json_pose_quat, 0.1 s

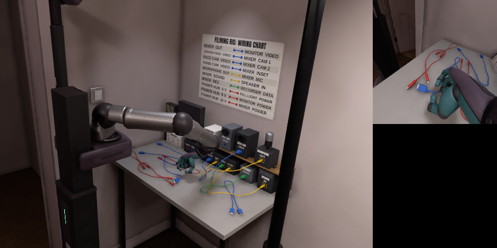R 434 -133 44, -40 -7 -91, -17 99 0, 11, tips 17 28 106, 18 66 108, 6 44 74, -9 40 66, -21 39 59. Base. Camera -594 -1186 858, 66 67 -34, 72 -69 5
{"arm": {"position": [0.434, -0.133, 0.044], "rotation": [0.208, 0.081, -0.975, 0.016], "gripper": 0.011, "thumb": [0.017, 0.028, 0.106], "index": [0.018, 0.066, 0.108], "middle": [0.006, 0.044, 0.074], "ring": [-0.009, 0.040, 0.066], "little": [-0.021, 0.039, 0.059]}, "base": [0.000, 0.000, 0.000]}

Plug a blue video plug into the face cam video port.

{"arm": {"position": [0.429, -0.129, 0.031], "gripper": 0.018, "thumb": [0.017, 0.024, 0.106], "index": [0.018, 0.069, 0.108], "middle": [0.006, 0.044, 0.073]}}
